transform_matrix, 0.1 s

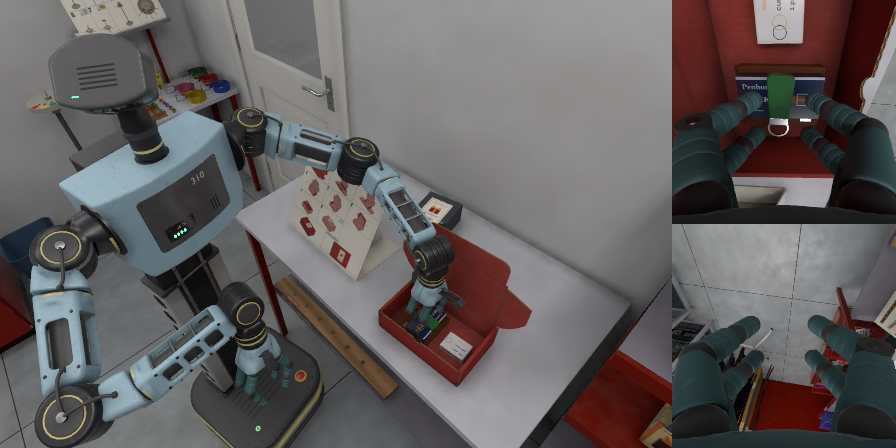R 411 -136 166, 22 -18 -96, 14 98 -15, 40, tips 18 -28 131, 19 28 131, -19 28 131, -19 -28 131. L 575 254 88, 1 0 -100, -15 -99 -1, 36, tips 18 26 131, 19 -27 130, -19 -26 130, -19 24 131. Base. Camera 802 -306 991, -48 53 -70, 80 60 -8
right matrix: -0.966 0.140 0.217 0.411 0.102 0.979 -0.177 -0.136 -0.237 -0.149 -0.960 0.166; gripper: 0.040; thumb: 0.018 -0.028 0.131; index: 0.019 0.028 0.131; middle: -0.019 0.028 0.131; ring: -0.019 -0.028 0.131
left matrix: 0.989 -0.150 0.007 0.575 -0.150 -0.989 0.004 0.254 0.006 -0.005 -1.000 0.088; gripper: 0.036; thumb: 0.018 0.026 0.131; index: 0.019 -0.027 0.130; middle: -0.019 -0.026 0.130; ring: -0.019 0.024 0.131
base: 0.000 0.000 0.000

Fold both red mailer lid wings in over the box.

right matrix: -0.966 0.140 0.216 0.411 0.102 0.979 -0.177 -0.136 -0.236 -0.149 -0.960 0.165; index: 0.019 0.028 0.132
left matrix: 0.989 -0.150 0.003 0.575 -0.150 -0.989 0.004 0.251 0.002 -0.004 -1.000 0.122; index: 0.019 -0.026 0.131; middle: -0.019 -0.026 0.131; ring: -0.019 0.026 0.131
